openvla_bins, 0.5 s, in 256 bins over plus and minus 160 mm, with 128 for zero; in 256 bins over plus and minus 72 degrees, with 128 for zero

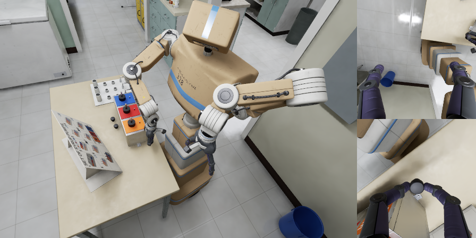R -169 134 1178, -10 63 77, -22 74 -63, 23, tips 0 -19 145, 0 20 146. L 79 147 731, -10 62 78, -57 -68 47, 126, tips 0 74 146, 0 -74 147. Base. Camera 1093, 10 -62 -78

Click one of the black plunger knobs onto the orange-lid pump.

101 64 74 132 106 100 16 128 128 128 128 128 128 128 128 128 128 128 128 255 128 128 128 128 128 128 128 128 128
